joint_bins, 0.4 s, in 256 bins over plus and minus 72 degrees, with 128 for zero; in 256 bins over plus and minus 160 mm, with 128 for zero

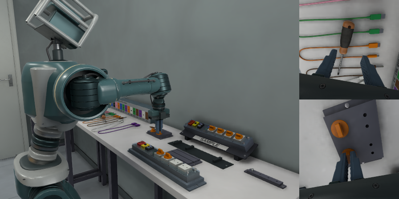R joints 91 -2 -110 57 -78 74 -29, 532 35 885, 1 0 -100, 100 -7 1, 7. L joints 102 71 -109 61 -82 85 62, 460 590 963, 1 -1 -100, 96 -29 1, 50. Torso joints 398. Base. Camera -197 -939 1288, 56 81 -18, 82 -57 -1

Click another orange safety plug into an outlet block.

139 138 132 144 131 135 132 0 128 128 128 128 128 128 128 116 128 128 128 128
